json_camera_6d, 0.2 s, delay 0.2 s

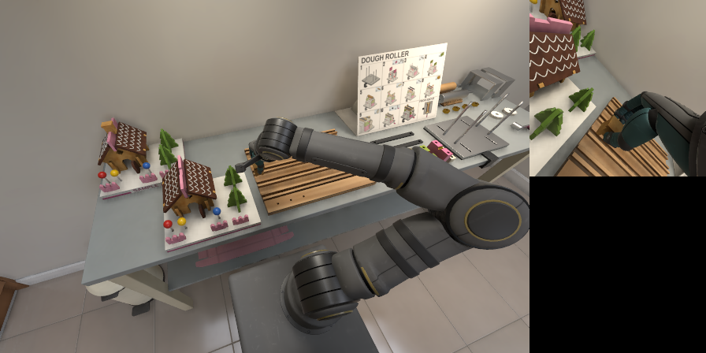R -19 -29 596, 0 62 79, -31 -75 59, 17, tips 13 23 104, 17 53 105, 3 53 105. Base. Head -18 52. Camera 1469, 0 -62 -79
{"arm": {"position": [-0.019, -0.029, 0.596], "rotation": [-0.949, 0.250, -0.190, -0.314, -0.747, 0.586], "gripper": 0.017, "thumb": [0.013, 0.023, 0.104], "index": [0.017, 0.053, 0.105], "middle": [0.003, 0.053, 0.105]}, "base": [0.000, 0.000, 0.000], "head": [-0.314, 0.907]}

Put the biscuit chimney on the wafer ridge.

{"arm": {"position": [-0.122, -0.039, 0.562], "rotation": [-0.952, 0.238, -0.192, -0.306, -0.751, 0.586], "gripper": 0.002, "thumb": [0.014, 0.035, 0.101], "index": [0.017, 0.044, 0.102], "middle": [0.003, 0.050, 0.104]}, "base": [0.000, 0.000, 0.000], "head": [-0.313, 0.907]}
